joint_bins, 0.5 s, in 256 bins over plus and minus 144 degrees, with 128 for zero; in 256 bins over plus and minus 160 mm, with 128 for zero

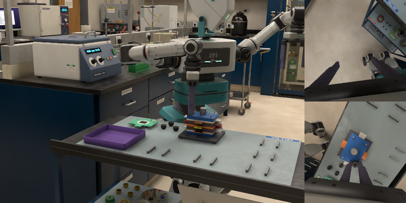R joints 104 55 -92 95 -81 99 -21, 478 -308 125, 0 0 -100, 88 -48 0, 24. L joints -1 124 25 110 130 -96 30, 336 355 256, 0 0 -100, 0 -100 0, 128. Torso joints 263. Base. Camera 1742 -1033 521, -89 39 -24, 40 92 1

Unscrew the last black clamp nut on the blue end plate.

127 128 129 128 128 129 71 28 128 128 128 128 128 128 128 255 128 128 128 128
